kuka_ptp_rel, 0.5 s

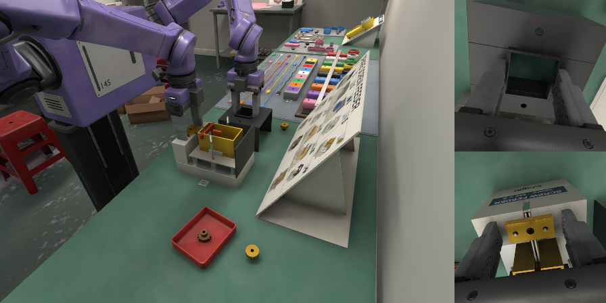R joints 127 24 61 119 -42 -77 103, 374 -39 895, 0 0 -100, 0 100 0, 68. L joints 126 34 52 109 -43 -79 -8, 467 131 880, 0 0 -100, 100 -1 0, 53. Torso joints 661. Base. Camera 729 -513 1244, -37 71 -60, 90 43 -5

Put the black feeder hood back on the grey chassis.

R: PTP_REL {A1 4.38, A2 1.83, A3 3.39, A4 -1.46, A5 8.39, A6 -6.65, A7 -0.96}
L: PTP_REL {A1 2.00, A2 0.30, A3 0.65, A4 -0.09, A5 2.60, A6 -2.19, A7 0.12}
L: GRIP(43.2)
